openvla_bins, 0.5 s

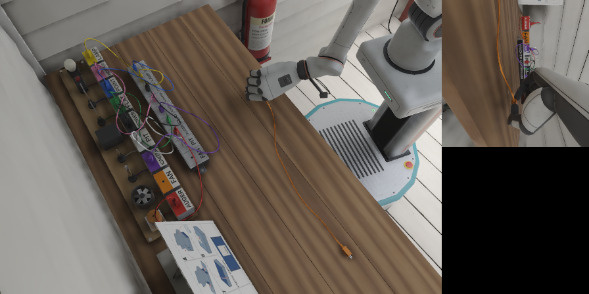R 110 -214 1338, -56 -15 82, -73 55 -40, 1, tips 24 49 154, 26 81 157, 9 62 96, -14 59 85, -31 58 77. Base. Camera 1119, 0 -46 -89

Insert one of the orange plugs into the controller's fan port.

120 121 90 92 133 165 0 129 137 124 130 119 123 128 129 123 127 129 124 128 129 125 128 128 128
